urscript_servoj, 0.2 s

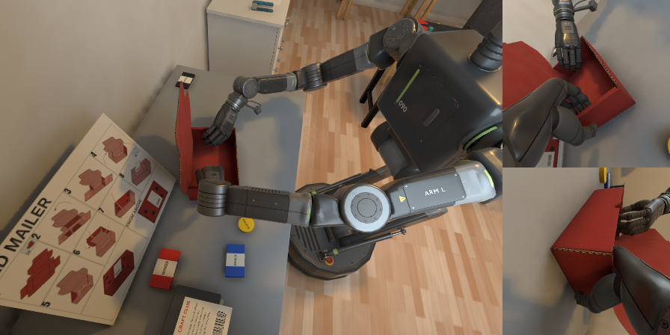R joints 33 30 -25 82 64 -49 -90, 616 -210 789, 70 -7 -71, 10 99 1, 28, tips 16 25 124, 21 68 125, 4 68 125, -13 69 122, -28 71 109. L joints 76 4 -66 26 103 -72 -88, 625 27 825, 9 -8 -99, 11 99 -7, 28, tips 15 -26 124, 21 -68 125, 4 -69 125, -13 -69 122, -28 -71 109. Torso joints 268. Base. Camera 651 392 1503, -19 -53 -83, -98 19 10
servoj([0.5801, 0.5270, -0.4394, 1.4386, 1.1191, -0.8507, -1.5780]) # right
rq_move(181) # right
set_thumb([0.016, 0.025, 0.124]) # right
set_index([0.021, 0.068, 0.125]) # right
set_middle([0.004, 0.068, 0.125]) # right
set_ring([-0.013, 0.069, 0.122]) # right
set_little([-0.028, 0.071, 0.109]) # right
servoj([1.3288, 0.0728, -1.1499, 0.4516, 1.7991, -1.2601, -1.5294]) # left
rq_move(181) # left
set_thumb([0.015, -0.026, 0.124]) # left
set_index([0.021, -0.068, 0.125]) # left
set_middle([0.004, -0.069, 0.125]) # left
set_ring([-0.013, -0.069, 0.122]) # left
set_little([-0.028, -0.071, 0.109]) # left
set_torso([0.268])
set_base([0.000, 0.000, 0.0000])

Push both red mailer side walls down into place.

servoj([0.6037, 0.5475, -0.4303, 1.4985, 1.1023, -0.8962, -1.5087]) # right
rq_move(132) # right
set_thumb([0.015, 0.016, 0.124]) # right
set_index([0.021, 0.077, 0.125]) # right
set_middle([0.004, 0.078, 0.125]) # right
set_ring([-0.013, 0.078, 0.122]) # right
set_little([-0.028, 0.080, 0.109]) # right
servoj([1.3704, 0.2056, -1.2147, 0.7241, 1.8197, -1.2145, -1.2804]) # left
rq_move(112) # left
set_thumb([0.015, -0.010, 0.124]) # left
set_index([0.021, -0.083, 0.125]) # left
set_middle([0.004, -0.083, 0.125]) # left
set_ring([-0.013, -0.083, 0.122]) # left
set_little([-0.028, -0.085, 0.109]) # left
set_base([0.000, 0.000, -0.0005])
